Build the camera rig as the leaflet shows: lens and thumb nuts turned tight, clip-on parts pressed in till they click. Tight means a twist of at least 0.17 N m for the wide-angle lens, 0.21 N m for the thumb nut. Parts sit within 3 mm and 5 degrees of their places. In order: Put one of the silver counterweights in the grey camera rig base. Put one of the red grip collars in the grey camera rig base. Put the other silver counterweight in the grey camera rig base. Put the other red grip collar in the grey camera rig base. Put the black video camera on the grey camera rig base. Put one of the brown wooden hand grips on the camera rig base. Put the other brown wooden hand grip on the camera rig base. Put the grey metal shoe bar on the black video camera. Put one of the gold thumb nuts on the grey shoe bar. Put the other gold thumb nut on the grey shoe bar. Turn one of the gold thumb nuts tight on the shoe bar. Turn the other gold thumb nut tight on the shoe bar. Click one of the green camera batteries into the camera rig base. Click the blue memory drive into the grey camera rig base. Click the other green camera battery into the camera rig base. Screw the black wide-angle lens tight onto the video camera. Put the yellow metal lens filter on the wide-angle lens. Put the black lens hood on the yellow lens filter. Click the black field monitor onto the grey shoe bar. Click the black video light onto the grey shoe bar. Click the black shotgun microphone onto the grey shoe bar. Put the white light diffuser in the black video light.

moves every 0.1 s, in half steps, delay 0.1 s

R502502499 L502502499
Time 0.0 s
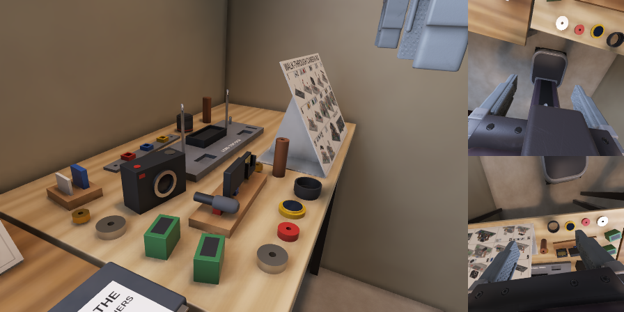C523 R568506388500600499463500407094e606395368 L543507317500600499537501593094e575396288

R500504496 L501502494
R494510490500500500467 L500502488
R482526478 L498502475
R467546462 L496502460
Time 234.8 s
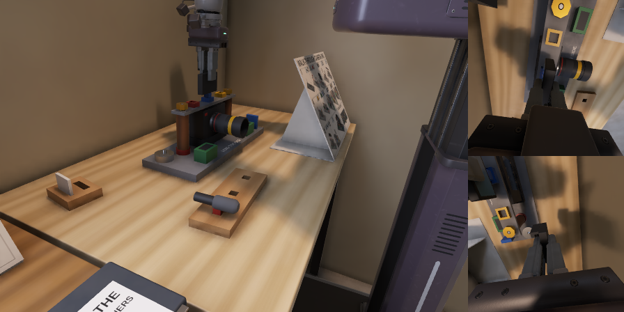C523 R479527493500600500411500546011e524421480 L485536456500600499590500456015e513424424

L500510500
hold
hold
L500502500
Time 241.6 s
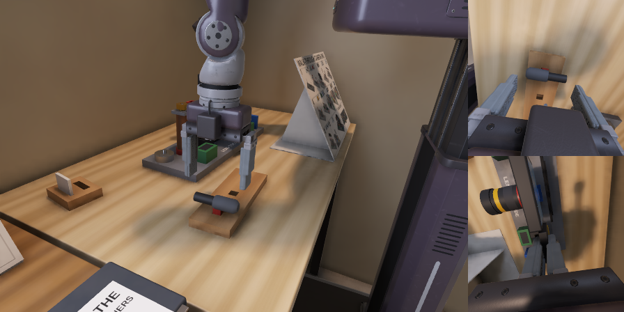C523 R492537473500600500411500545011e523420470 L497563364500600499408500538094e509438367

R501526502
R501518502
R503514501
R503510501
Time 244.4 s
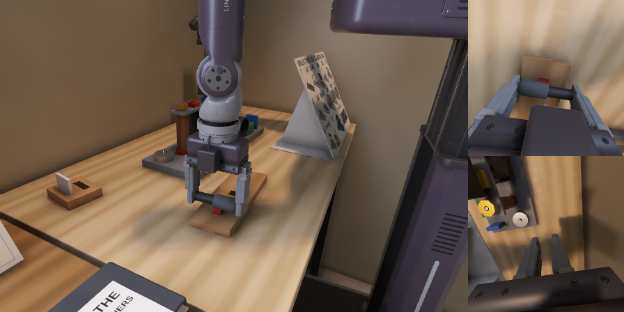C523 R485536509501600498411501545021e526427491 L497576365500600500407500537085e506451366

R502504503 L501448509
Re502500499 L490434537500502500500e487430532
Re503500498 L482430568e475424558
Re503500498 L477428590500504500500e467422575
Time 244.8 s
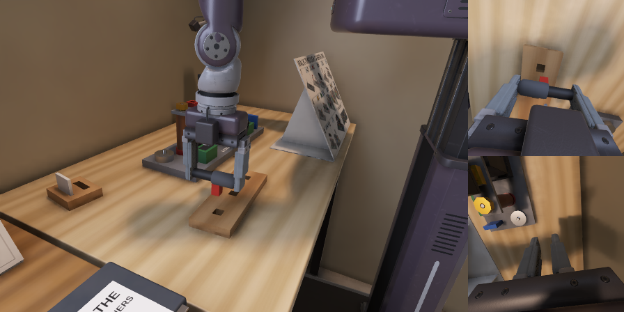C523 R485537510500600499411501545021e526428491 L495564370500600500407500537085e506440369

L475430602
L476438600500504500500
L476442600
L480456581502502499500
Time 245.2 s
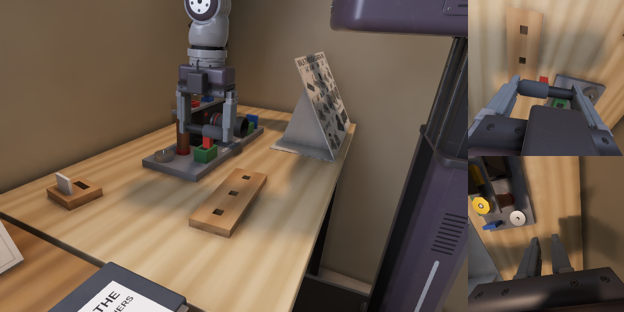C523 R484537510500600499411501545021e526428491 L489550390499600499408500540085e504426385

L488470555502502499500
L488480541
L487480539
L491482539500502500500
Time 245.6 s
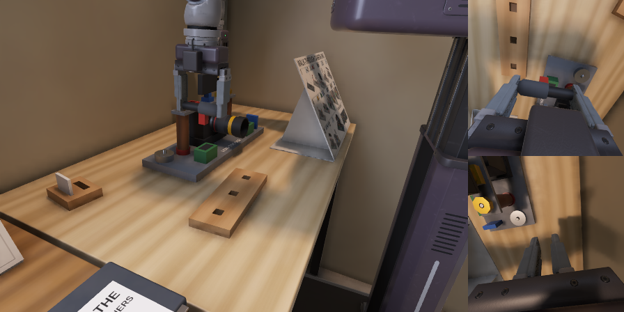C523 R485537510500600499411501545021e526428491 L486543402500600499409500541085e507420393

L492480543502502499500
L485470569503502501500
L476462596503504501500
L471464611502504499500
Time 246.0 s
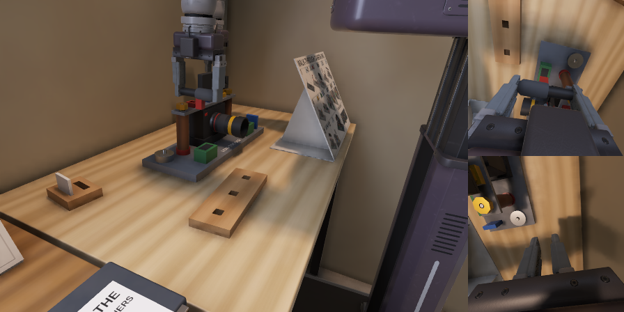C523 R485537510500600499411501545021e526428491 L483537414499600500409500542085e509418399

L470474614502504499500
L475498594
L482522568502502499500
L490528540
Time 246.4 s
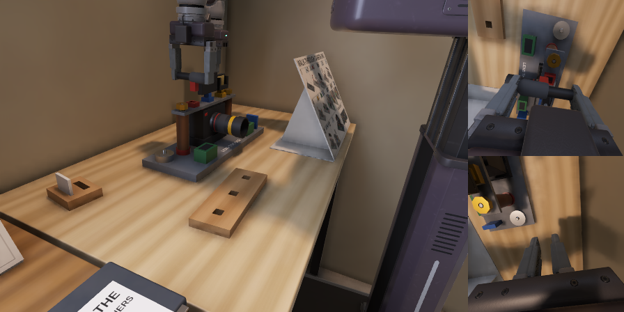C523 R485537510500600499411501545021e526428491 L477534436500600499410500544085e510420409

L495524515
L498514501
hold
hold
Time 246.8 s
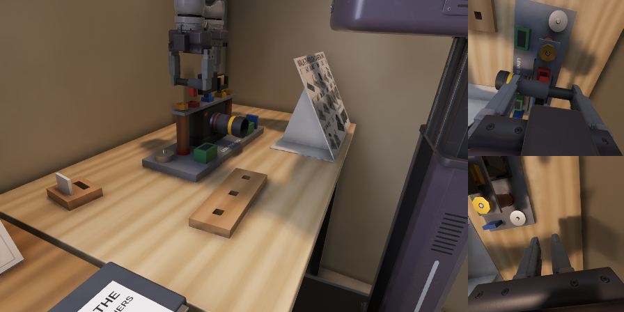C523 R485537510500600499411501545021e526428491 L475538440500600500410500544085e508425413

hold
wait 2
L503502498
L504502495
hold
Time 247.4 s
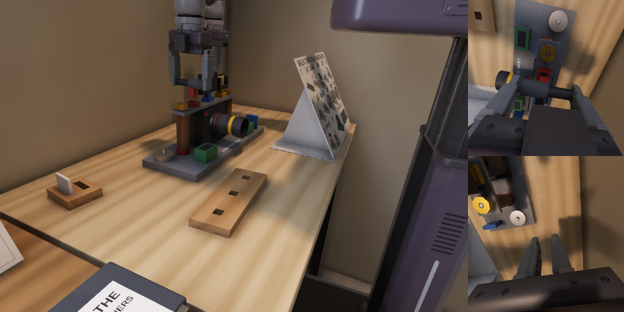C523 R485537510500600499411501545021e526428491 L476538440500600500410500544085e508425413

hold
L502500499
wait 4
L502508499499500503500
L502514499498500504500
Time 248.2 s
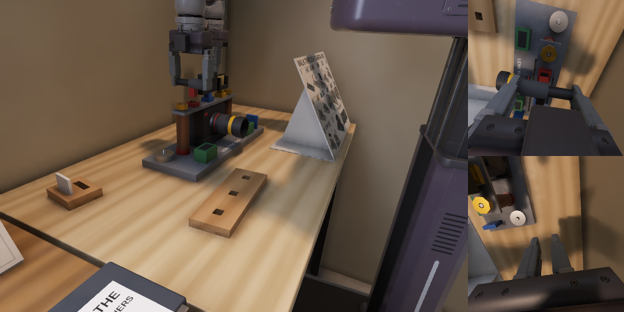C523 R485537510500600499411501545021e526428491 L476538439500600500410500544085e508425413

L500514500
L500512500
L501514497
L502514496
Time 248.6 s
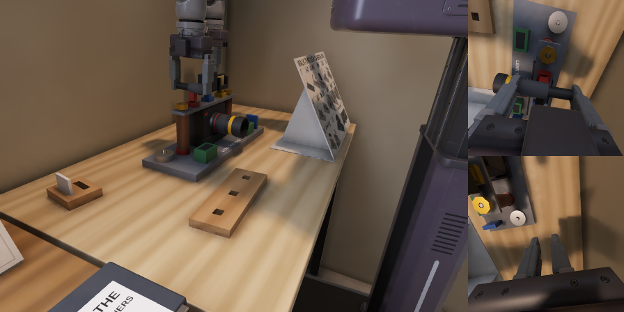C523 R485537510500600499411501545021e526428491 L476541440499600499410499544085e508427414

L503510498
hold
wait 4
L500500500
hold
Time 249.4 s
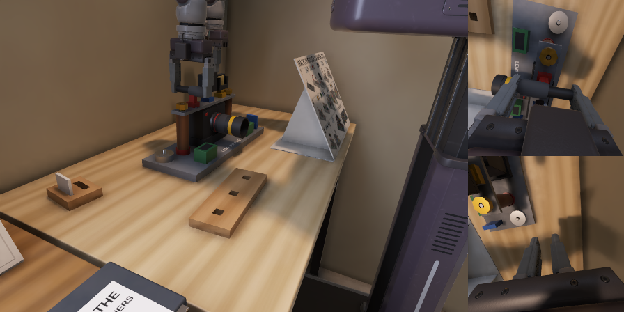C523 R485537510500600499411501545021e526428491 L476543439499600499410499544085e508429414

hold
L500500500500500500500
hold
L500502500
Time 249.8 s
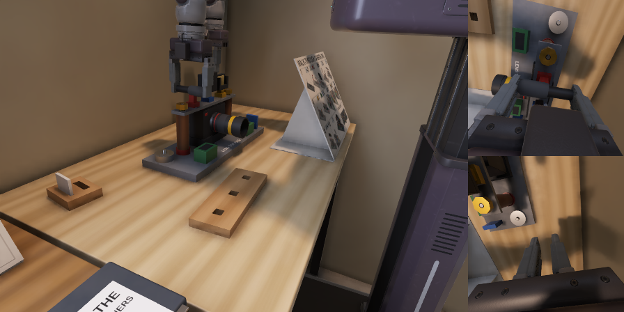C523 R485537510500600499411501545021e526428491 L476543439499600498410500544085e507429414

L500512500
L500522500
L500524500
L500522500
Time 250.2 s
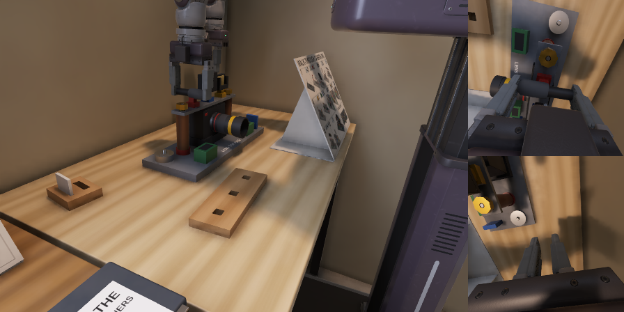C523 R485537510500600499411500545021e526428491 L476545439499600499410500544085e507430415

L498526501
L498528501
L500530500
L500528500
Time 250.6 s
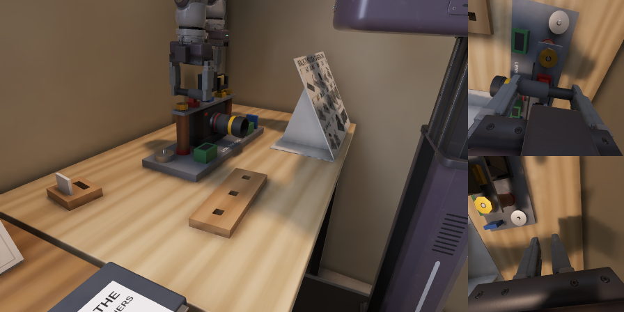C523 R485537510500600499411500545021e526428491 L476545439499600499410500544085e506431415

L500522500
L500516500
L501510502
L501506502
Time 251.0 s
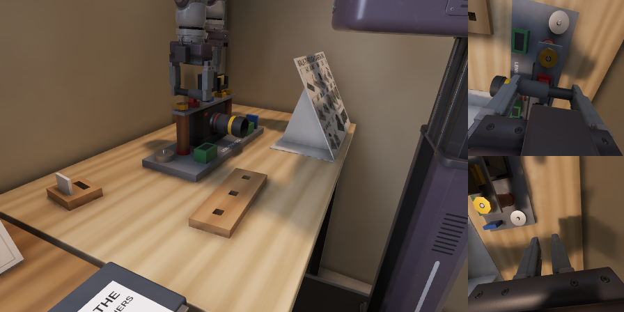C523 R485537510500600499411501545021e526428491 L476545439499600499410500544085e507431415

hold
hold
L501502502
L501498502
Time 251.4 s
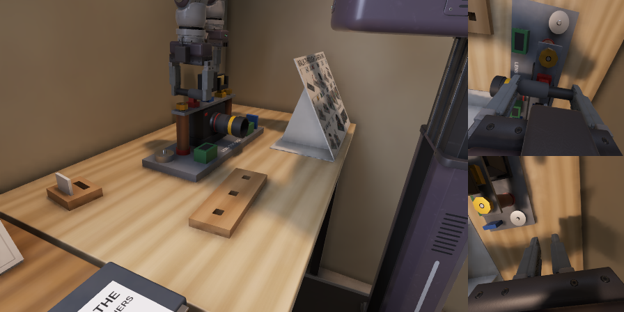C523 R485537510500600499411501545021e526428491 L476545439499600499410500544085e507431415

L501496502
hold
hold
R511498498 L501498502500500500510
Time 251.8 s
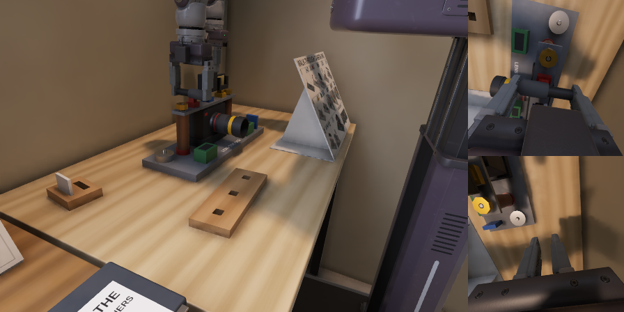C523 R484537510500600499411501545021e526428491 L476545439499600499410500544085e507430415

R524494497498500497516
R549486495496500490500 L502498499
R576476492494500487500
R601466488491500482500 L502494496
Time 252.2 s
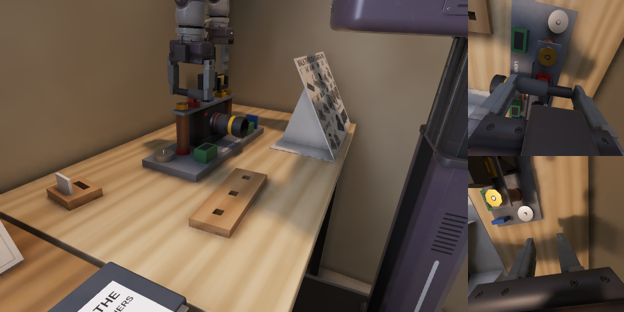C523 R492534509504600497411505545037e528425492 L475544440499600499410500544094e507430415

R622462484490498478500 L503484498
R632458485489498476500 L502462499
R637458484488498474500 L497448495501504502460
R637458484488498474500 L479458471502522503460
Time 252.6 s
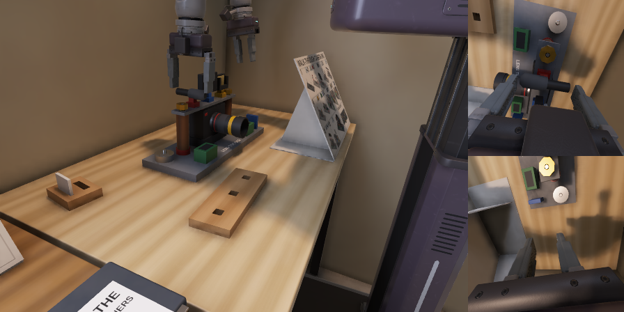C523 R517526506519598490412521543037e536413493 L475538440499600499410500545094e508427414

R637460484488500474500 L456480442502542506460
R634462483488500474500 L435506420504558510462
R627466483489498476500 L423526409503568512500
R612474486491498478500 L417536403501572513500
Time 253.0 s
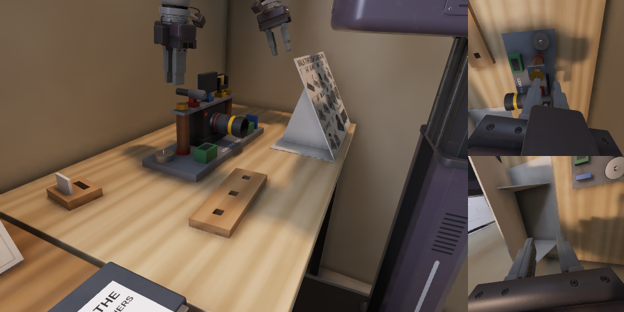C523 R545517503534592482417539540037e547403495 L465535427494600502430494572020e505422406

R594484488493498481500 L416538402500574514500
R563496491496500486500 L419542402497574518500
R537502495496500490500 L419544402496574519500
R516504499 L419546402496572519500
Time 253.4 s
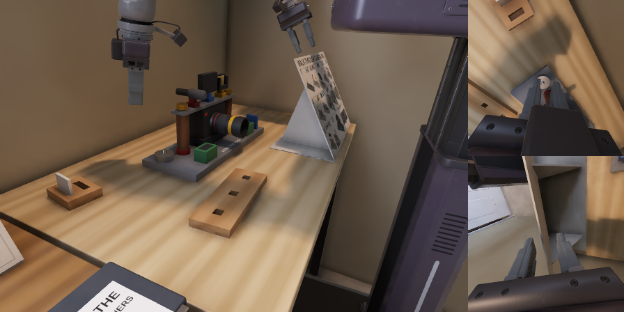C523 R562514501544587478421549537037e554400497 L447543407487599508479490597020e496429393

L420546404494570520500
L422546407492568521500
L428546413492564521500
L438546425493554519500
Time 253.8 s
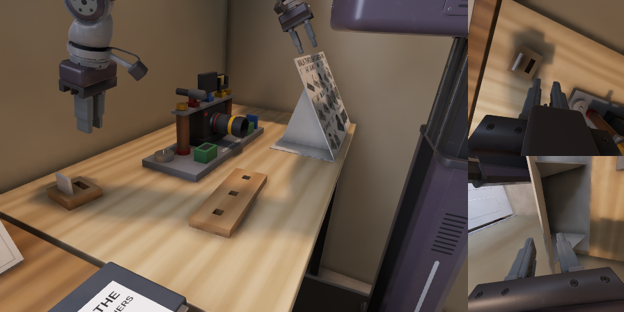C523 R563514501545586477422551537037e554401498 L430553388479597513530494595020e489443379

L454542442492542514500
L471530466495526510500
L484520482497514507500
L494510494
